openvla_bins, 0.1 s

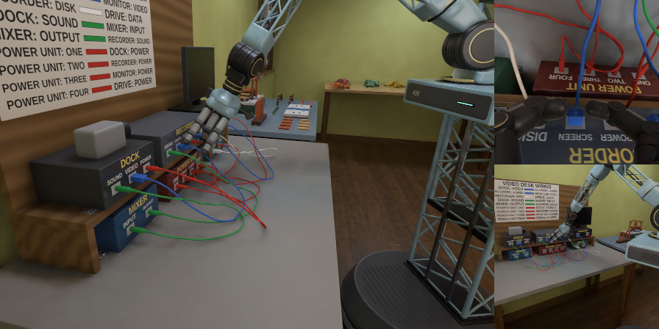R -134 -85 1008, -47 81 35, -16 31 -94, 21, tips 0 -23 157, 30 124 157, 0 21 160, -30 121 160. Camera 421, 2 -93 -35

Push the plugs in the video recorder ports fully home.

127 128 128 128 128 128 21 128 129 129 128 128 128 128 127 128 128 128 128
